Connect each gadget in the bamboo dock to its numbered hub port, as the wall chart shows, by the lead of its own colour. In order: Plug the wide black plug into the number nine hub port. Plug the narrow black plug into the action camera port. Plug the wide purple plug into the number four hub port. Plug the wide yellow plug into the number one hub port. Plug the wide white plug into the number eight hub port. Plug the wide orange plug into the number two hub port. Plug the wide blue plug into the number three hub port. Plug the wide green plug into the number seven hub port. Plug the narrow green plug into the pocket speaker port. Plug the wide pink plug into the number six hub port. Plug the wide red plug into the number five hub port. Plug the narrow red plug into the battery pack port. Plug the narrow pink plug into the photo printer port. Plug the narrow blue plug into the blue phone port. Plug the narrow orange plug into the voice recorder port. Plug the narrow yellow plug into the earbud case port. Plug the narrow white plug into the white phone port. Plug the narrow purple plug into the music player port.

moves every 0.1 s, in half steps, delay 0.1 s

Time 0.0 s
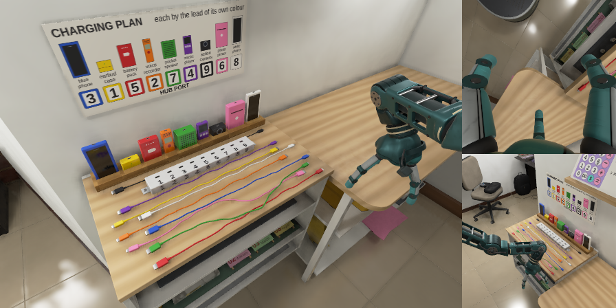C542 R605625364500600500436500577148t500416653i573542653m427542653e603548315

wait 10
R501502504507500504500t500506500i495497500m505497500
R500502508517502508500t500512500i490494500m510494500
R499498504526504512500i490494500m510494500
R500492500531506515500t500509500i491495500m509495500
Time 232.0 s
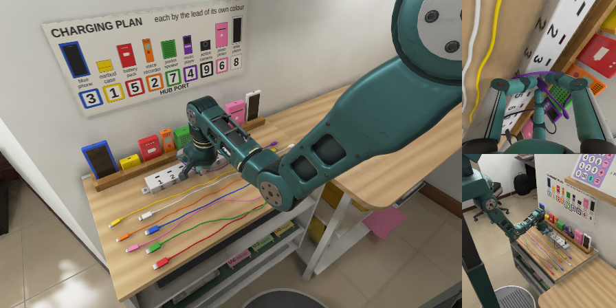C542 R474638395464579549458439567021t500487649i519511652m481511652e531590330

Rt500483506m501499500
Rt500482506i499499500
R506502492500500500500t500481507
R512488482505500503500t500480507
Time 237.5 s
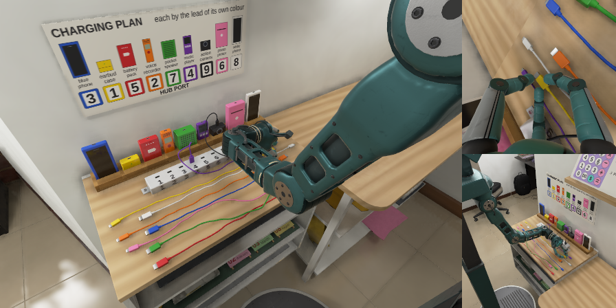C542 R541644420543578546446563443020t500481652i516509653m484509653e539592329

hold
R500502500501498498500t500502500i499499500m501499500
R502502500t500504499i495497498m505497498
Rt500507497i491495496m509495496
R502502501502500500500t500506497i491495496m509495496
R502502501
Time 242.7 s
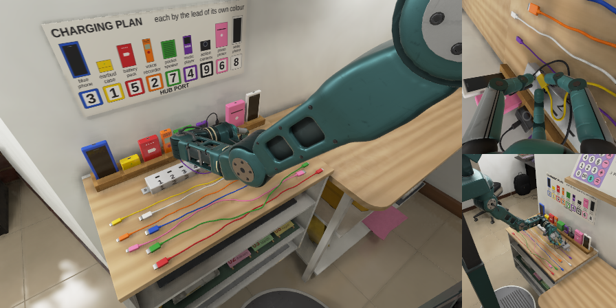C542 R513637413549571551433568471024t500480652i517510653m482511653e517582337

hold
hold
hold
hold
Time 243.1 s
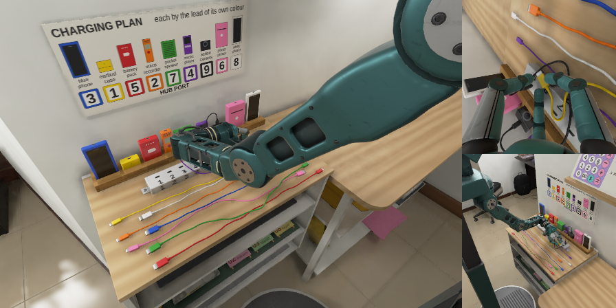C542 R513637412549570551433568471023t500480652i517510653m482510653e518582337

R502502500500510508500
R502502501501518518500
R503502503500522523500
R504502501499520521500
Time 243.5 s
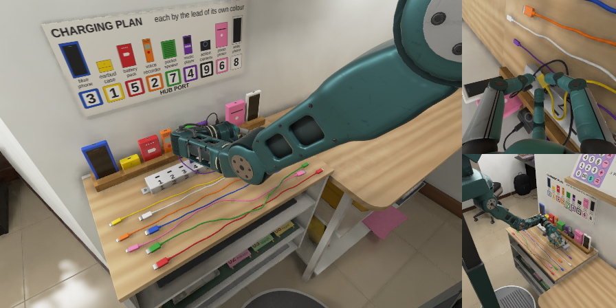C542 R513637412547574549426563476023t500480652i517510653m482510653e517581338

R502500500500514515500
R502500500500508508500
hold
hold
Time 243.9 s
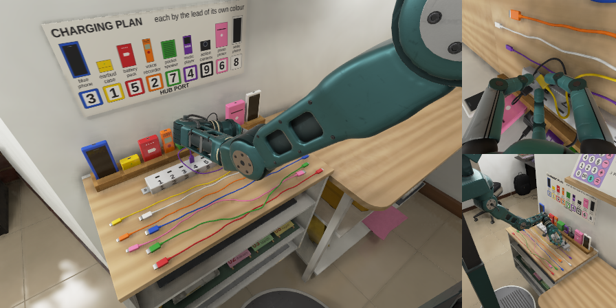C542 R513638412544579543417554484023t500480652i517510653m482510653e518580340

hold
R497500503492500492500
R493498506486500485500
R492498510485502483500
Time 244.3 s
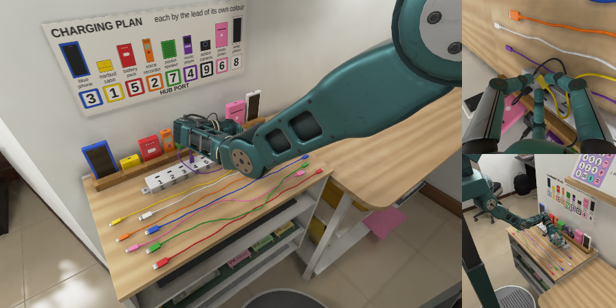C542 R513638412545579541419556483023t500480652i517510653m482510653e516579342

R494500510487502489500
R499496504490502494500i499499499e455426549
hold
R501498498
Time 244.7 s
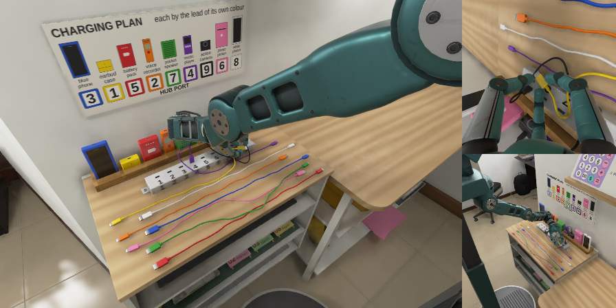C542 R512637414553578533424561479023t500480652i517510653m482510653e505562354

hold
hold
hold
hold
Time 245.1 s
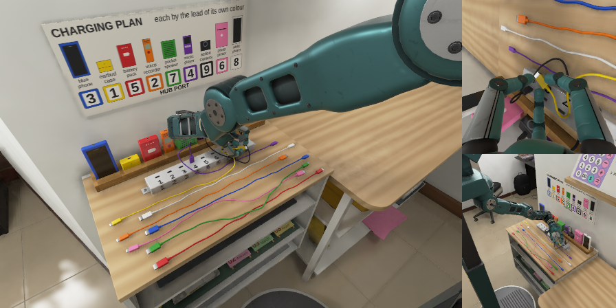C542 R513637413553578533424561479023t500480652i517510652m482510653e505562354

R502504500502500501500t500502500m502499500e513524486
R504504499t500505500i496498500m505497500e526546473
R505502497502500501500e525542475
R503502497505500503500e516524483
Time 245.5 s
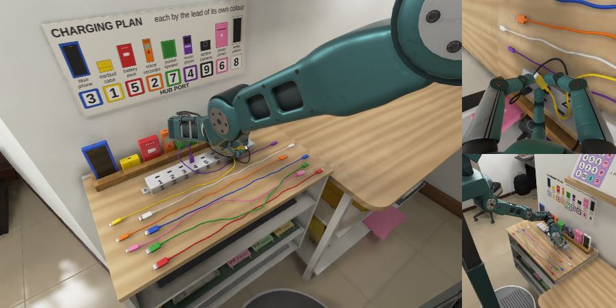C542 R513638413553578534423561479020t500482652i516509652m484509653e508567351

Rt500501499i498499499m503498498e508510492
Rt500504497i494496496m507496495
Rt500501500i497498500m503499499
Rt500499501
